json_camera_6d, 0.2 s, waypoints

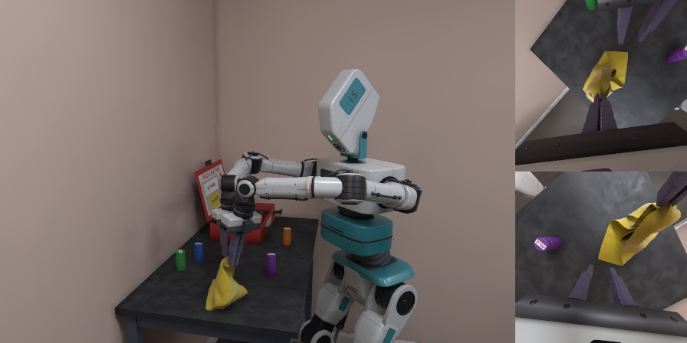R -101 296 1383, 0 98 19, -82 11 -56, 38. L -79 291 1207, -20 95 26, 77 -2 64, 4. Base. Camera 669, 0 -98 -19
{"right": {"position": [-0.101, 0.296, 1.383], "rotation": [0.574, 0.151, -0.805, -0.819, 0.109, -0.563], "gripper": 0.038}, "left": {"position": [-0.079, 0.291, 1.207], "rotation": [-0.613, -0.326, 0.720, 0.765, -0.017, 0.643], "gripper": 0.004}, "base": [0.000, 0.000, 0.000]}

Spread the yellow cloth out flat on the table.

{"right": {"position": [-0.091, 0.308, 1.362], "rotation": [0.574, 0.150, -0.805, -0.819, 0.106, -0.564], "gripper": 0.038}, "left": {"position": [-0.081, 0.297, 1.188], "rotation": [-0.361, -0.408, 0.839, 0.910, 0.041, 0.412], "gripper": 0.006}, "base": [0.000, 0.000, 0.000]}
